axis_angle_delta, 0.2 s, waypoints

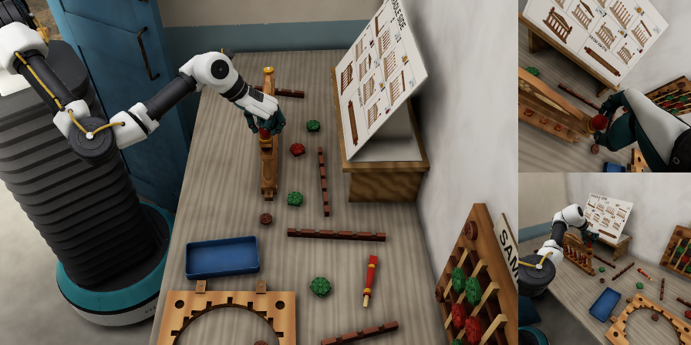R 457 -542 247, 0 0 -100, 80 -60 0, 31, tips 15 23 124, 25 69 125, 7 69 125, -10 43 56, -22 41 51. Base. Camera 13 -1303 1024, 33 60 -73, 84 -54 -6

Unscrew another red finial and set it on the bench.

position: 0.1 0.0 -0.1; rotation: 0.00 0.00 -1.00 29.0; thumb: 0.0 0.0 0.0; index: 0.0 0.1 0.0; middle: 0.0 0.0 0.1; ring: 0.0 0.0 0.1; little: 0.0 0.0 0.0
base: 0.0 0.0 0.0
